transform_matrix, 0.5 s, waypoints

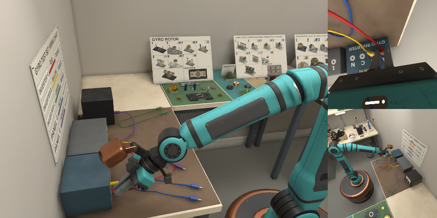R 739 92 63, 71 16 -68, -22 98 0, 11. Base. Camera 638 604 663, -4 -86 -51, -100 3 4
matrix: -0.666 -0.220 0.713 0.739 -0.152 0.975 0.159 0.092 -0.731 -0.003 -0.683 0.063; gripper: 0.011
base: 0.000 0.000 0.000

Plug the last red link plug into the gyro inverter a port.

matrix: -0.662 -0.220 0.717 0.743 -0.146 0.975 0.165 0.093 -0.735 0.004 -0.678 0.062; gripper: 0.000
